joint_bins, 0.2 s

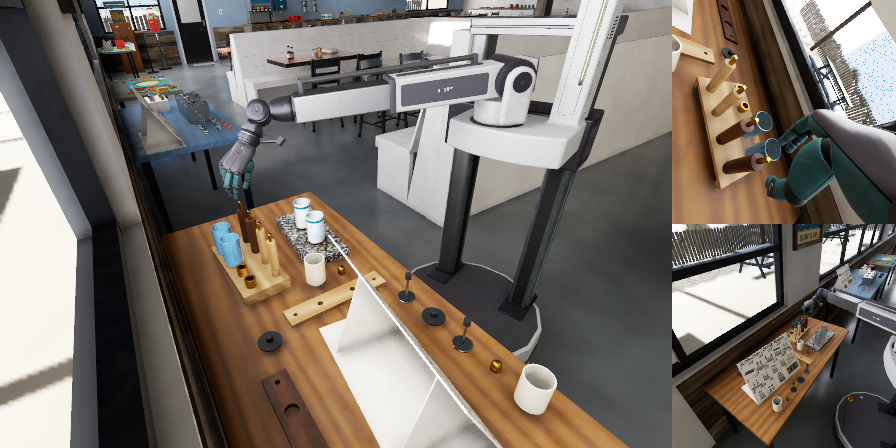R joints 40 86 256 30 -59 -75, 730 -459 214, 8 -22 -97, 93 36 0, 45, tips 15 18 122, 24 79 123, 6 77 123, -9 32 78, -18 32 70. Torso joints 707. Base. Camera 1213 423 683, -60 -60 -53, -69 72 -4

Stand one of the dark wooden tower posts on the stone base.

127 126 131 126 131 129 116 127 127 128 128 129 128 128 129 128 128 128 129 128 128 129 128 128 128 128
